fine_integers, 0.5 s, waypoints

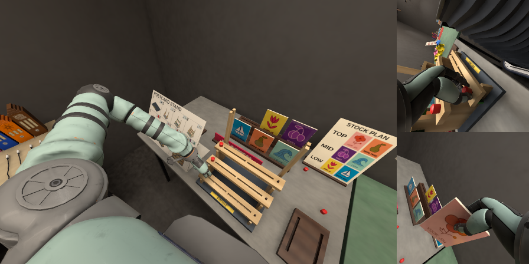R 451 -329 500, 16 5 -99, 95 25 17, 3, tips 13 31 105, 21 46 106, 6 47 106. L 344 159 92, 26 -8 -96, 25 97 -2, 10, tips 13 -28 105, 20 -51 105, 5 -51 105. Base. Head 28 44. Camera 89 38 662, 60 34 -73, 47 -88 -2
45105,-32924,49953,18515,24055,2048,308,1313,3058,10484,2062,4583,10597,586,4670,10555,34405,15937,9235,3513,28499,-755,1003,1256,-2806,10494,2022,-5081,10514,495,-5057,10496,0,0,0,4889,7722

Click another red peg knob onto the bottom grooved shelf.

45072,-32927,49977,18519,24062,2047,0,1357,3488,10373,2004,4353,10522,567,4489,10482,34669,15921,8992,3735,30402,-379,0,1154,-3606,10294,1930,-4780,10402,487,-4503,10250,12,4,1,4874,7721
